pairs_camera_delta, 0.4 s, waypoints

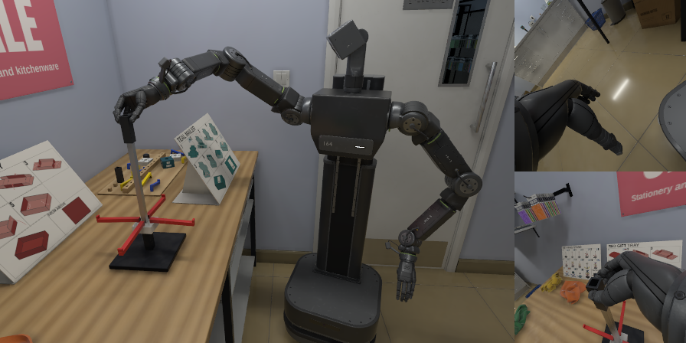R -328 -133 774, -5 85 -52, -100 -2 5, 17, tips 13 24 105, 17 54 106, 3 54 105, -8 34 55, -18 33 50. L 564 466 1221, 2 92 40, 39 -37 84, 81, tips 13 10 103, 18 -89 104, 3 -90 105, -11 -90 102, -24 -88 86. Base. Camera 1386, -2 -92 -39

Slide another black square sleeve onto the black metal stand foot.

R: position x=+3 y=+141 z=+61 rotation rx=+0.0 ry=+0.0 rz=-0.1 grip=-14 thumb thumb_x=+0 thumb_y=+13 thumb_z=-4 index index_x=+0 index_y=-7 index_z=-3 middle middle_x=+0 middle_y=-5 middle_z=-1 ring ring_x=+0 ring_y=+0 ring_z=+0 little little_x=+0 little_y=+0 little_z=+0 | L: position x=+0 y=+0 z=+0 thumb thumb_x=+0 thumb_y=+0 thumb_z=+0 | base forward=+0 left=+0 turn_left=+0.0
